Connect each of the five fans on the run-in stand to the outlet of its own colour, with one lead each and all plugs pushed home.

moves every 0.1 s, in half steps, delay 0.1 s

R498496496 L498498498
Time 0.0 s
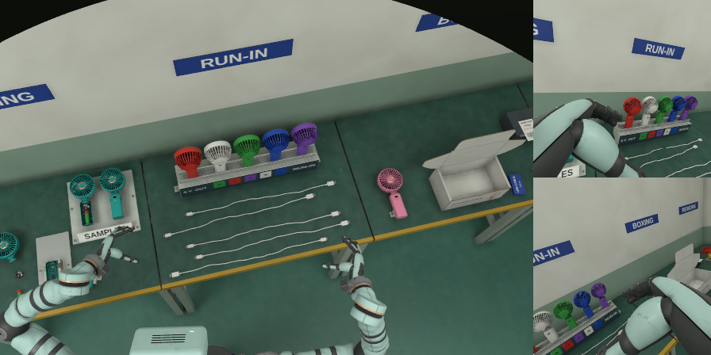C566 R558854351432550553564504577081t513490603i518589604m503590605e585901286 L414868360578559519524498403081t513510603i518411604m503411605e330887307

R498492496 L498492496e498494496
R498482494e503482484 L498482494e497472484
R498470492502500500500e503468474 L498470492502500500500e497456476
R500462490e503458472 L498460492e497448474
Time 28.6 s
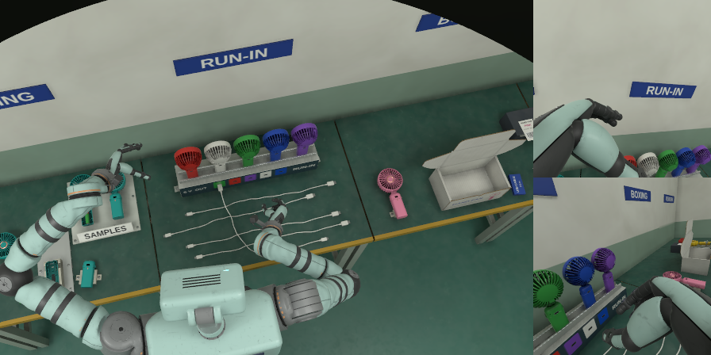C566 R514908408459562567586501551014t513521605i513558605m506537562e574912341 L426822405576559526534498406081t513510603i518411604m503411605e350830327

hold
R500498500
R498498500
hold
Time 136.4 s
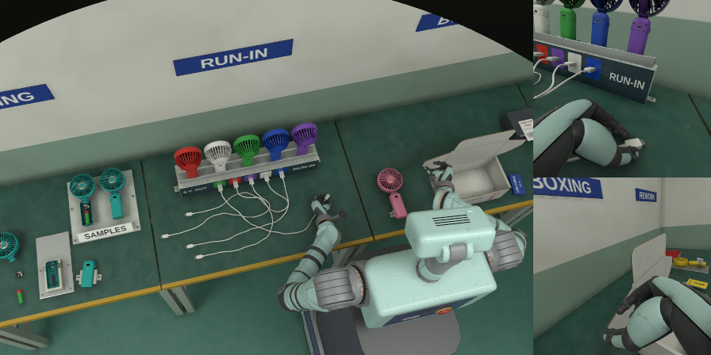C566 R654908443460562567586501551014t513521605i513558605m506537562e714912375 L570969437548557567582499442005t513472605i513446606m505463562e532925333

Lt500497499i500505499
Lt500493497i501508497m500500499
Lt501490496i502512495m500500497
Lt501489496
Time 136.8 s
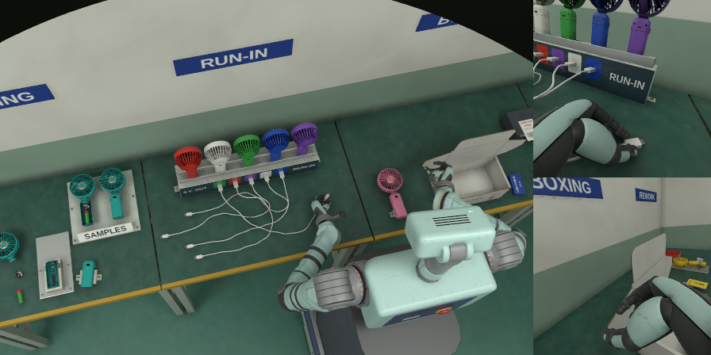C566 R654908442460562567586501551014t513521605i513558605m506537562e714912375 L570969437548557567582499442002t513470605i513448606m505463562e532925333

Lm500500497
Lt500491497i501509497m500500497
Lt500495499i501506499
Lt500496499i500505499m500500497
L498488500t500494498i501507498
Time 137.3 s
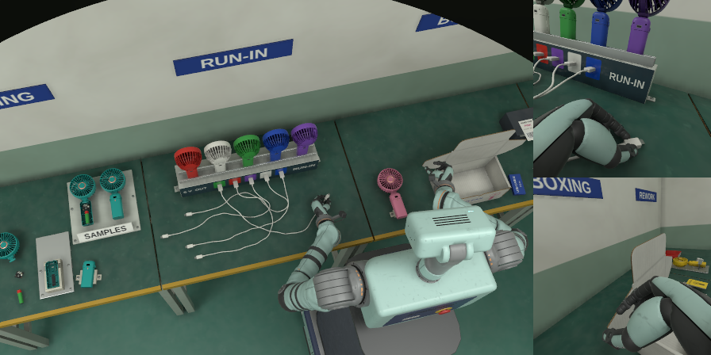C566 R654908443460562567586501551014t513521605i513558605m506537562e714912375 L570969436548557566581498442001t513470604i513449605m505463558e532925333

L496470500t500494498i500506498m500500498
L492452498500496500500t500495499i501505499
L486436497500488500500
L476422495500480500500
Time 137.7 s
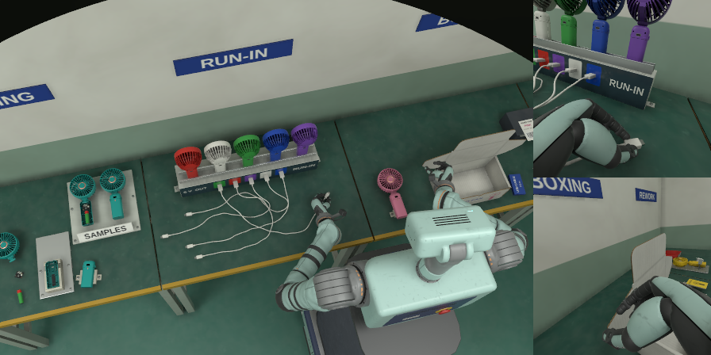C566 R654909443460562567586501551014t513521605i513558605m506537562e714912375 L569964436547557567582498443002t513470604i513449606m505463555e529924333

L470410495502474500500t501493498i501506498e504502490
L456410496502470500500i501507497e508504492
L440420498502468500500t501491497i501508497m500500499
L424436499502468502500t501490497i501509497m500499498
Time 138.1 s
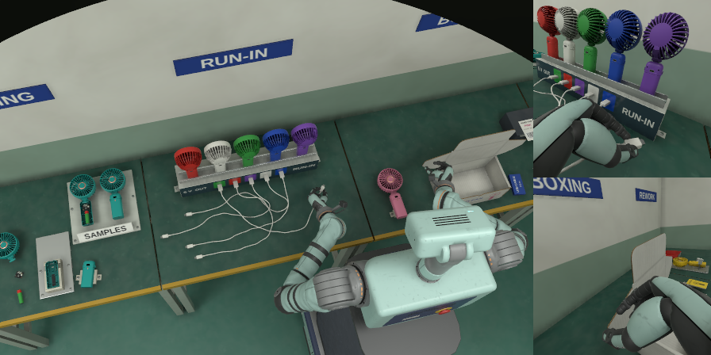C566 R654908443460562567586501551014t513521605i513558605m506537562e714912375 L562946436535557574591498459002t513470605i514449606m505463555e529924331

L412452501502470502500i501510497
L404466502502472500500t501489496i501511496
L400476502502472500500m500500499
L400482502500472502500
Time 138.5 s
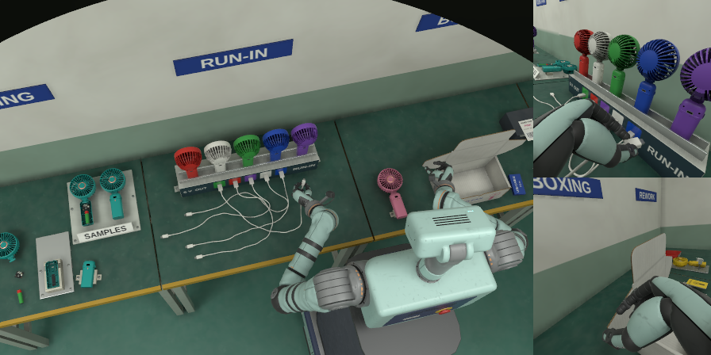C566 R654908443460562567586501551014t513521605i513558605m506537562e714912375 L542935437517557581598499480002t513470604i513449605m505462553e525922331

L400484502500472502500
L400484502502472502500
L402484502502474502500
L408486508500474502500
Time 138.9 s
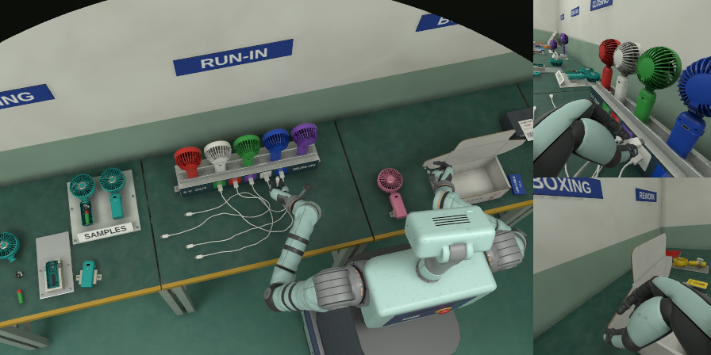C566 R654908443460562567586501551014t513521605i513558605m506537562e714912375 L520932438500556583600499501002t513470604i513449605m505462553e520920332

L419488517500474500500
L441490530502478500500
L466492543502480502500
L484494545500484502500
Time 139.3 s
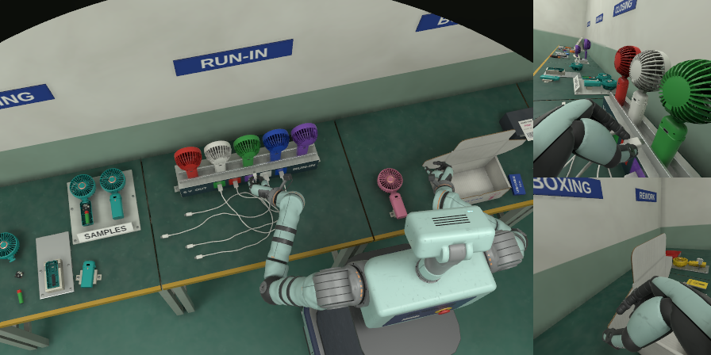C566 R654908442460562567586501551014t513521605i513558605m506537562e714912375 L501930442485556582598499519001t513470604i513449605m505462553e518918339

L493496538
L495496524500498500500
Lt500493498i501507498
Lt500496499i501504499m500500501
